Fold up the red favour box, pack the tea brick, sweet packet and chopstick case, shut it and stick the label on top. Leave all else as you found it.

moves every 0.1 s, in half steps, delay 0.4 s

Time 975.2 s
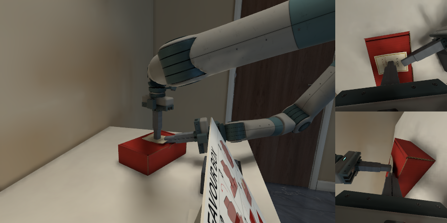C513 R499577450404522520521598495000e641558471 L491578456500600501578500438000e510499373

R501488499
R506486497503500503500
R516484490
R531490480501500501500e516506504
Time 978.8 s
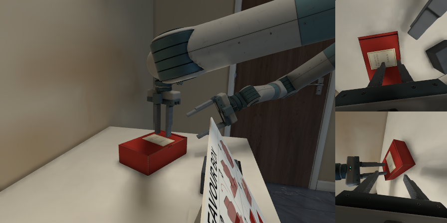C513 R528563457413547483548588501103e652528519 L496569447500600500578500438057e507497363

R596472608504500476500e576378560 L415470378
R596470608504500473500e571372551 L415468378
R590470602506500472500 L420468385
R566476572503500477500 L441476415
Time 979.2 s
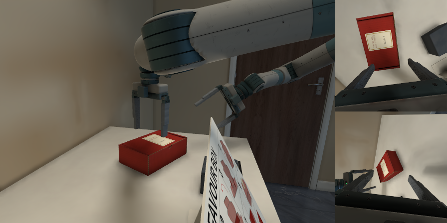C513 R542559474420558485558581503128e663511532 L483562429500600500578500438128e504492348

R538486541 L468486450
hold
hold
R504500501501500499500
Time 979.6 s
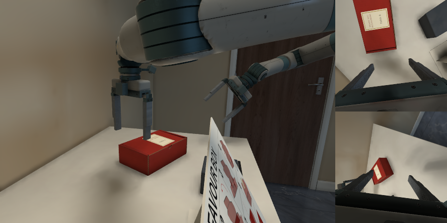C513 R556555490429569487569572505128e675492541 L470558411500600501578500438128e503488333

hold
hold
hold
hold
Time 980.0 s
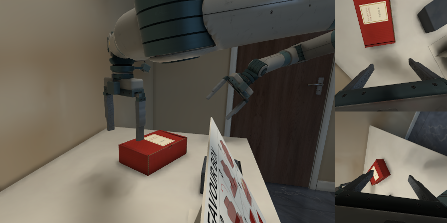C513 R559554494432572486572569505128e678485543 L467557407500600501578500438128e504486329

hold
hold
R501498499
hold
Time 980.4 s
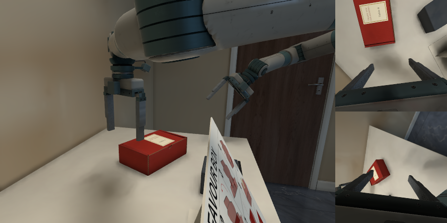C513 R559554494432572487572569506128e678485543 L467557407500600500578500438128e504486329

hold
hold
hold
hold
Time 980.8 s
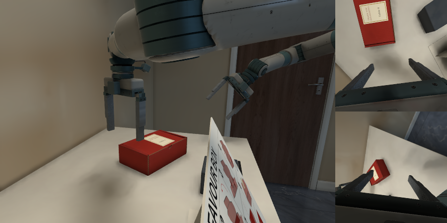C513 R559554494432572487572569506128e678485543 L467557407500600500578500438128e504486329

hold
hold
hold
hold
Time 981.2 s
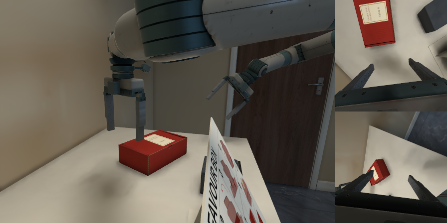C513 R559554494432572487572569506128e678485543 L467557407500600500578500438128e504486329

done
